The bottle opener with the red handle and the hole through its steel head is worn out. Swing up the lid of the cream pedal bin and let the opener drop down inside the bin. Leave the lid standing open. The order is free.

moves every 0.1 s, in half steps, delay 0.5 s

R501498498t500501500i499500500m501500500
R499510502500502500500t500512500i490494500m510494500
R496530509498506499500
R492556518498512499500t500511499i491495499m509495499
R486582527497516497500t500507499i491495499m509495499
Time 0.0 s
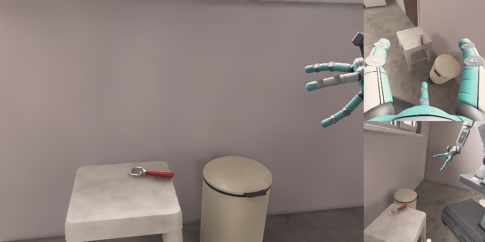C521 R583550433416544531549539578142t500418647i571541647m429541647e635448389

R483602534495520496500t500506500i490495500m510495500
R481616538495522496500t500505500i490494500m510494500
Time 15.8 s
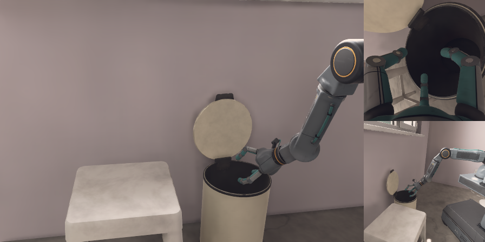C521 R563637500446564556544577454079t500452647i541523646m459523647e606526433

R518452480
R509474489501500503500
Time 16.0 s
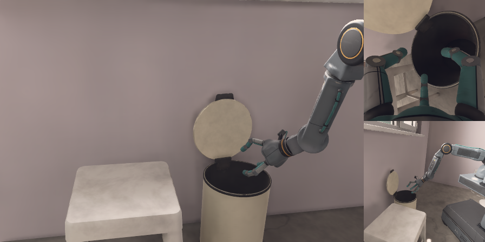C521 R567627496445562557543579456079t500452647i541524646m459523647e608515432

hold
hold
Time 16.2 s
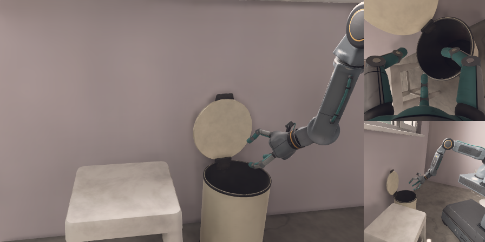C521 R570618493444559558541581457080t500452647i541524646m459524647e611507431

hold
hold
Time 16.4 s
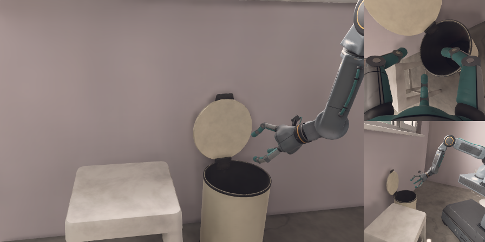C521 R572614491443558559541582459080t500452647i541524646m459524647e613503430

hold
hold
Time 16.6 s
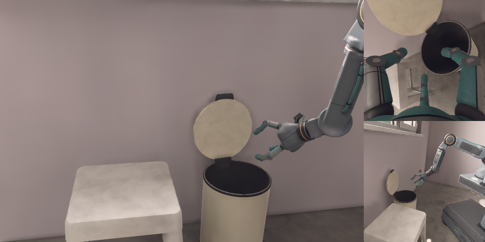C521 R572613491443558559540582459080t500452647i541524646m459524647e613502430

hold
hold
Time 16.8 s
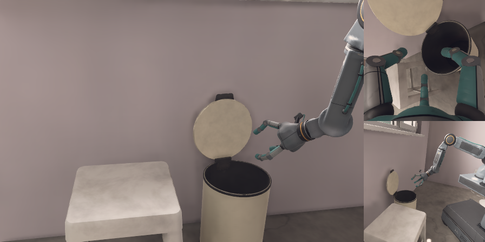C521 R572613491443558559540582458080t500452647i541524646m459524647e613502430

hold
hold
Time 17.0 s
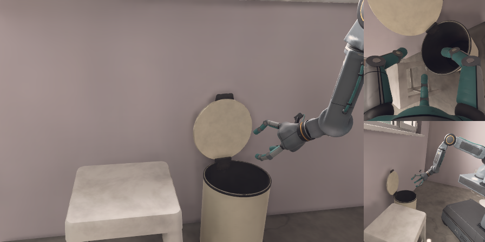C521 R572613491443558559540582458080t500452647i541524646m459524647e613502430

hold
hold
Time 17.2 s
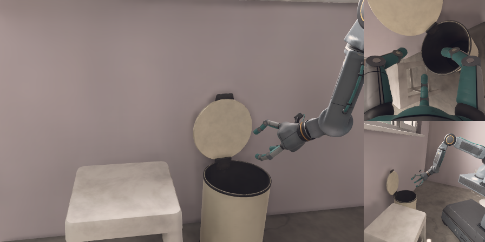C521 R572613491443558559540582458080t500452647i541524646m459524647e613502430

hold
hold
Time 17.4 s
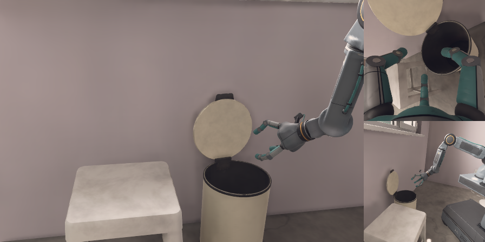C521 R572613491443558559540582458080t500452647i541524646m459524647e613502430

done
